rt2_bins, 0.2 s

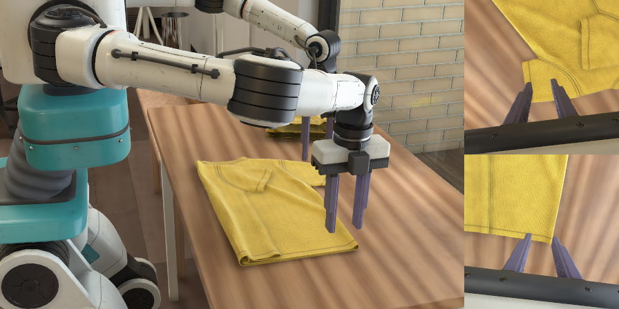R 510 -236 54, 0 0 -100, 100 2 0, 43. L 559 53 54, 0 0 -100, -88 48 0, 39. Base. Camera 107 -1104 638, 19 88 -43, 98 -22 0

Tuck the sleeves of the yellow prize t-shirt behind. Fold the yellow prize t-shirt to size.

0 134 127 118 128 128 128 170 136 126 118 128 128 121 178 128 128 128
